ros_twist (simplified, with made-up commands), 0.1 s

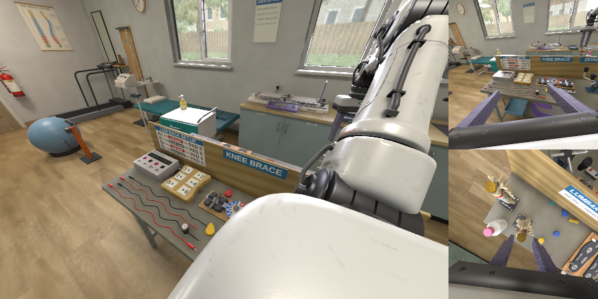R 0 -780 291, 0 0 -100, 90 43 0, 50. L 403 69 322, 30 -89 -35, -94 -34 6, 128. Base. Head -58 34. Camera 117 -75 598, 44 -70 -56, -85 -53 0

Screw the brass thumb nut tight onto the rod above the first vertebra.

right_twist: {linear: {x: 0.083, y: 0.052, z: 0.152}, angular: {x: -0.01, y: -0.01, z: 0.59}}
right_gripper: {position: 0.050}
left_twist: {linear: {x: 0.000, y: 0.000, z: 0.000}, angular: {x: 0.00, y: 0.00, z: 0.00}}
left_gripper: {position: 0.128}
cmd_vel: {linear: {x: 0.000, y: 0.000}, angular: {z: 0.00}}
head: {pan: 0.00, tilt: 0.00}
